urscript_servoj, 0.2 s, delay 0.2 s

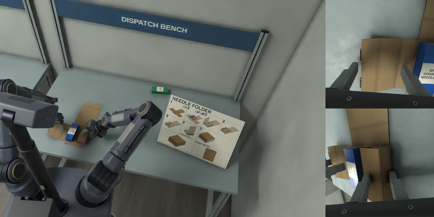R joints 25 55 32 113 -25 13 26, 434 -32 32, 11 63 -77, -12 -76 -64, 36. L joints -11 46 -9 103 -19 35 11, 464 152 33, -1 -5 -100, -17 -98 5, 80. Torso joints 574. Base. Camera -513 -381 1462, 64 -4 -77, 3 -100 8
servoj([0.4399, 0.9592, 0.5531, 1.9799, -0.4377, 0.2257, 0.4464]) # right
rq_move(173) # right
servoj([-0.1837, 0.8069, -0.1513, 1.7929, -0.3313, 0.6050, 0.1892]) # left
rq_move(69) # left
set_torso([0.574])
set_base([0.000, 0.000, 0.0000])

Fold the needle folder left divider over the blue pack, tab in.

servoj([0.4141, 0.9628, 0.5282, 1.9758, -0.4397, 0.2174, 0.4586]) # right
rq_move(175) # right
servoj([-0.1984, 0.8396, -0.1574, 1.7931, -0.3321, 0.5741, 0.2091]) # left
